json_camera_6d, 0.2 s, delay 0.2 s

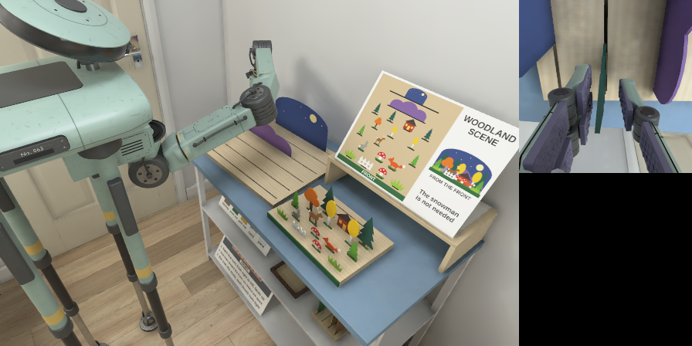R 8 -264 1469, -1 77 64, -75 41 -51, 24. Base. Camera 824, 1 -77 -63
{"arm": {"position": [0.008, -0.264, 1.469], "rotation": [0.656, 0.483, -0.580, -0.755, 0.413, -0.510], "gripper": 0.024}, "base": [0.000, 0.000, 0.000]}

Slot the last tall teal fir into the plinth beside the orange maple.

{"arm": {"position": [0.008, -0.264, 1.469], "rotation": [0.656, 0.483, -0.579, -0.754, 0.412, -0.511], "gripper": 0.000}, "base": [0.000, 0.000, 0.000]}
